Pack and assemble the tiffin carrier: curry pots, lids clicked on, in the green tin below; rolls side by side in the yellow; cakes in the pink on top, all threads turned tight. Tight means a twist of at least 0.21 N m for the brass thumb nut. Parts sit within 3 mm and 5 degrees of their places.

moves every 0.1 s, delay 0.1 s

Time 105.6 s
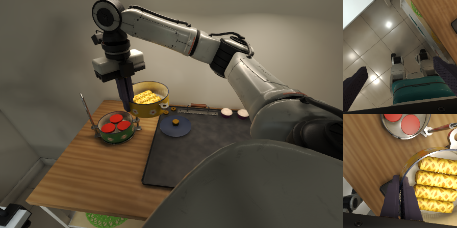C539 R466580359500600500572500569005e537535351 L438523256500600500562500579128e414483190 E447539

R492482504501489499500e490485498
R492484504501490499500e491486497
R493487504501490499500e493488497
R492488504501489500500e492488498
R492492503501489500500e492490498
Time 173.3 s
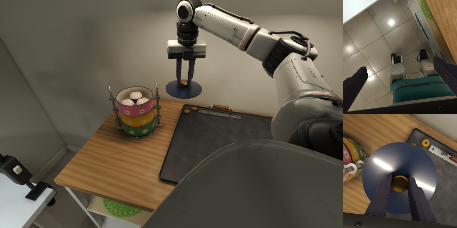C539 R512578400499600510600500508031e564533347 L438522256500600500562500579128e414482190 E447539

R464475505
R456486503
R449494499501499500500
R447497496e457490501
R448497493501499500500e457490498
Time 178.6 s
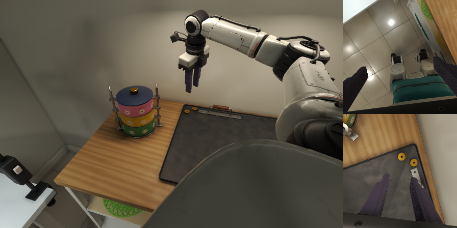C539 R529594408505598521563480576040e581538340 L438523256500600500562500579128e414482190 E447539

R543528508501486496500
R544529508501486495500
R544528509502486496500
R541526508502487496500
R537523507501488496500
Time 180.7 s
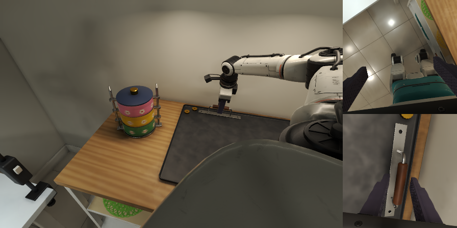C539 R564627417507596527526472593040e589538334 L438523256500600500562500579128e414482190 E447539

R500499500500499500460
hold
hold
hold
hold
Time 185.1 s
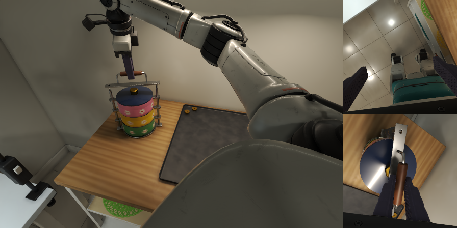C539 R463571396497596527488473596017e532529350 L438523256500600500562500579128e414482190 E447539

hold
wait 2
R500499500
R500501500
R500504500
R500507500
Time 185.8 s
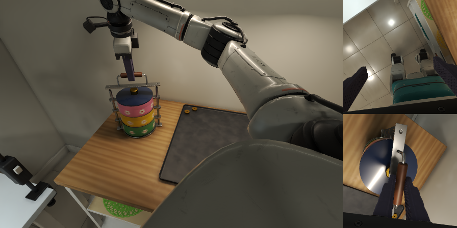C539 R463573396497596527489473596017e532529350 L438523256500600500562500579128e414482190 E447539

R500508500
R500506500
R500503500
R500501500500500500519
hold
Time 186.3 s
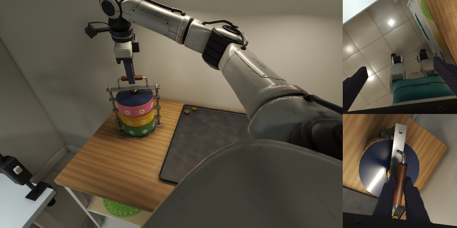C539 R463575396497596527489473596017e532531350 L438523256500600500562500579128e414482190 E447539

hold
hold
hold
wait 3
R500490500
R500479500
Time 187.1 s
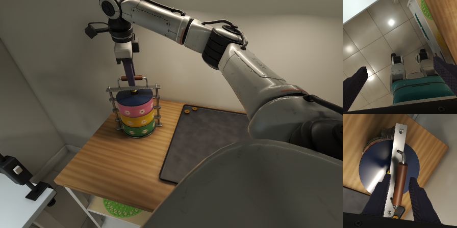C539 R463574396497596527489473596036e532530350 L438523256500600500562500579128e414482190 E447539

R500469500
R502467500500501500497
R511478504500507501500
R521492509499514503500e515495500
R535501515498522506500
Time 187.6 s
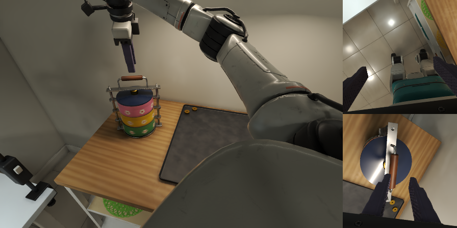C539 R468561398497596527499473596036e533524349 L438523256500600500562500579128e414482190 E447539

R545507519498528508500
R550517520497532508500
R550526520497532508500
R545536518498529507500
R541543516498526506500
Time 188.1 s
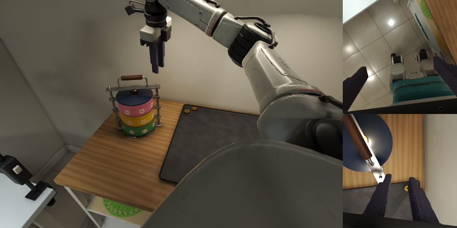C539 R493572408497597524555481582033e553531350 L438522256500600500562500579128e414482190 E447539

R538547515498525505500
R537547515498524505500
R537547515498523505500
R538547515499524505500
R537548515499524505500e518507494
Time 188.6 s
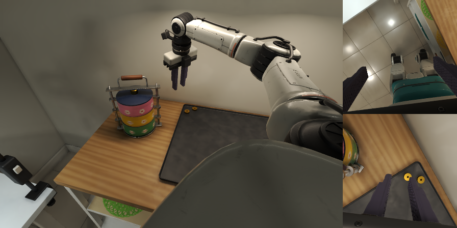C539 R514598416499598522587490549033e566539347 L438522256500600500562500579128e414482190 E447539

R537547514499523505500e514505495
R535544514499522505500
R532540513499520504500
R524530510499515503500
R515519506500510502500
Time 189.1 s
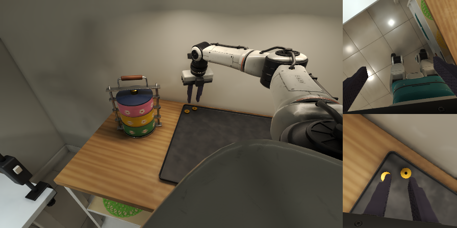C539 R531621423499598520599499512033e570543345 L438522256500600500562500579128e414482190 E447539

R507509503500505501500
hold
hold
hold
R500506501
R499514502
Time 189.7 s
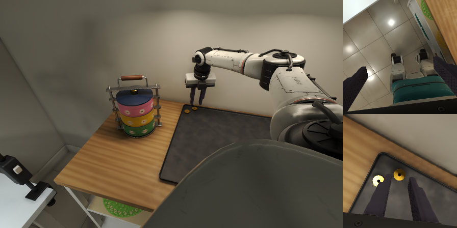C539 R533623424499598520600500508033e569544346 L438522256500600500562500579128e414482190 E447539

R498521504
R498523505
R499519504
R500514502
R500507501
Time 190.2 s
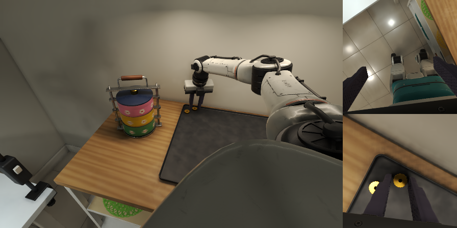C539 R533634426499598519600500508033e564548347 L438522256500600500562500579128e414482190 E447539

hold
hold
R500500500500500500467
hold
hold
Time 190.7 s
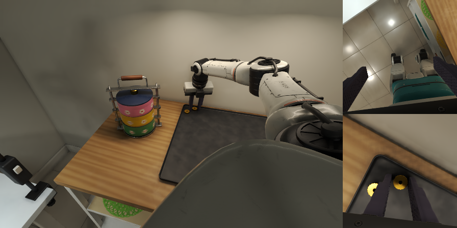C539 R533635426499598520600500508027e564549347 L438522256500600500562500579128e414482190 E447539

hold
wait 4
R499490500
R496478498
R488465493
R479458487
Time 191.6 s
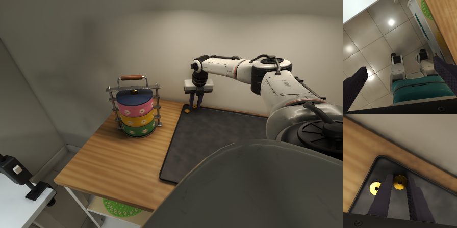C539 R531629425499598520600500508027e566546346 L438522256500600500562500579128e414482190 E447539

R474456483500499500500
R471457482
R470457482e496489503
R470457481499499500500e493489503
R470457481e490490504
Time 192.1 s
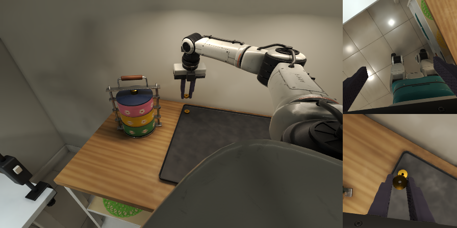C539 R516604416498598520600500509027e567540347 L438522256500600500562500579128e414482190 E447539

R469457481e486491504
R469457482500499500500e482489505
R470458482
R470458481499499500500
R469460481
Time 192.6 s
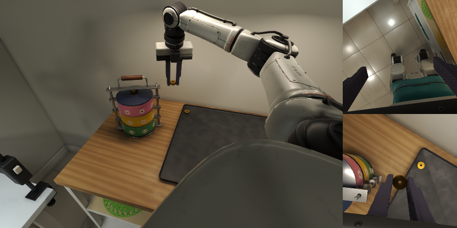C539 R500581406498598520599500511027e558534349 L438522256500600500562500579128e414482190 E447539

R470467482500499500500
R474477484
R482494489
R491507494
R497509498
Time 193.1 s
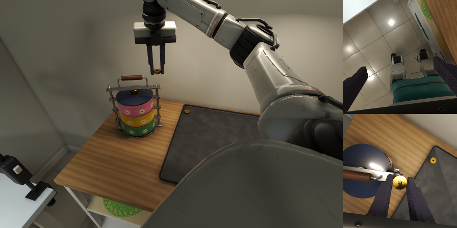C539 R487569398498598520599499512027e550531350 L438522256500600500562500579128e414482190 E447539

hold
hold
R500500500
R500502500
R500508500
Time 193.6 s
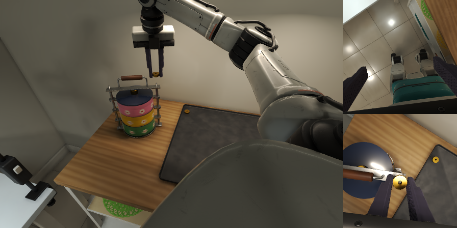C539 R487571398498598520599500512027e550531350 L438522256500600500562500579128e414482190 E447539

R501513500
R501514500
R501513501
R500511500
R500508500
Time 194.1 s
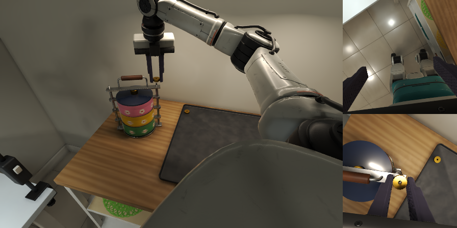C539 R487578398498598520599500512027e552534350 L438522256500600500562500579128e414482190 E447539

R500508500
R500512500
hold
hold
hold
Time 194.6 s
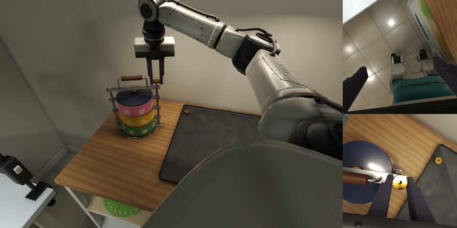C539 R487579399497598521599501512026e552535351 L438522256500600500562500579128e414482191 E447539

hold
R500501500
R500491500
R500481500e495491500
R500477499e495488500
R500485499
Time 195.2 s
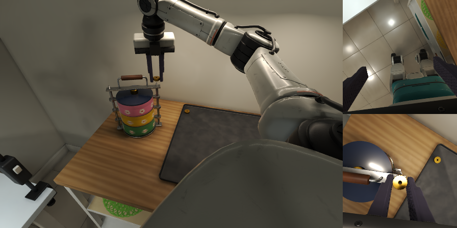C539 R487574398498598520599500512026e550531350 L438522256500600500562500579128e414482190 E447539

hold
hold
hold
R500506499
R500513499
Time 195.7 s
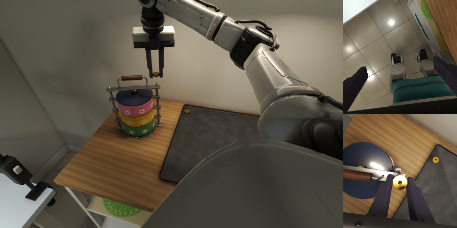C539 R487572398498598520599500512026e550531350 L438522256500600500562500579128e414482190 E447539

R501515500
R501513500
R500510499
R500508499
R500508500
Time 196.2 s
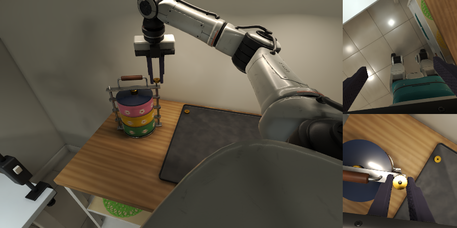C539 R487579398498598520599500512026e552534350 L438522256500600500562500579128e414482190 E447539

R500509500
R501510500
hold
hold
R501500500
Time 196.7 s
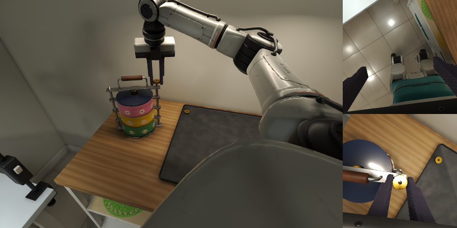C539 R487579398497598521599501512026e553534351 L438523256500600500562500579128e414482191 E447539

R500491500
R500481501
R500476500
R500485499
hold
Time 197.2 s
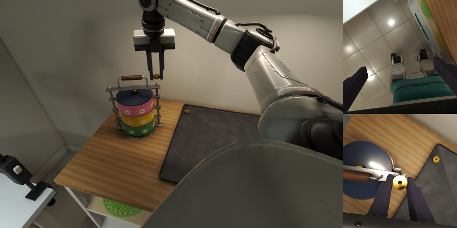C539 R487571398498598520599500512026e550532350 L438522256500600500562500579128e414482190 E447539

hold
R500500500
R500501500
R499507500
R499513500
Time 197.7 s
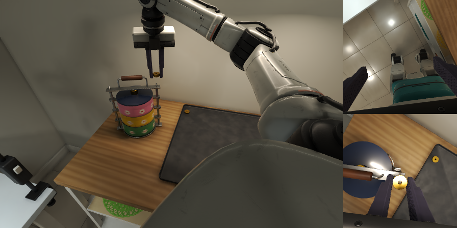C539 R487572398498598520599500512026e550532350 L438522256500600500562500579128e414482190 E447539

R499515501
R499514500
R500511500
R500508500
R500508500
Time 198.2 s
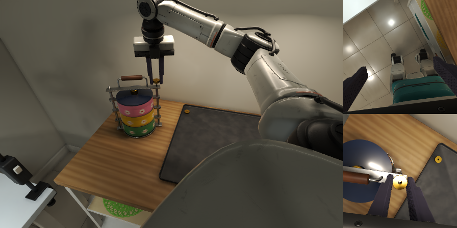C539 R487579398498598520599500512026e552535350 L438522256500600500562500579128e414482190 E447539

R500508500
R500505500
hold
hold
R500500500500500500510
R500500500500500500508
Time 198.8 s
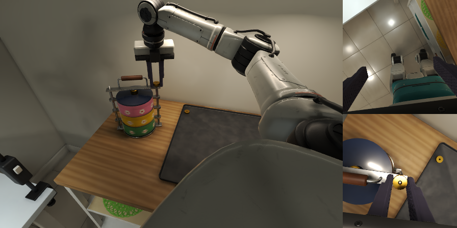C539 R487581398498598520599500512026e552535350 L438522256500600500562500579128e414482190 E447539

hold
hold
R500501500498499500500
R500501500496499500500
R500502500493500499500
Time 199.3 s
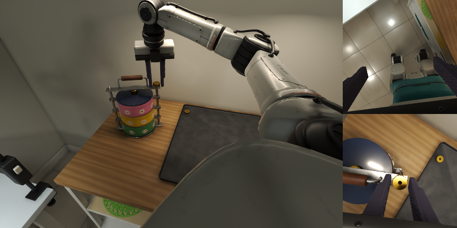C539 R487582398498599517599500513034e551535350 L438522256500600500562500579128e414482190 E447539

R500502500489501498500
R499502500489500498500
R499502500491500499500
R500501500495489499500e490496500
R500500501498469499500
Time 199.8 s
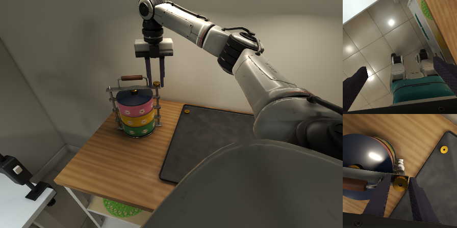C539 R486582398500600500598500519034e542534351 L438522256500600500562500579128e414482190 E447539

R500500500500456500500
R500500500500452500500
R501500500500451500500e501498500
R500500500500451500500
R500500500500451500500
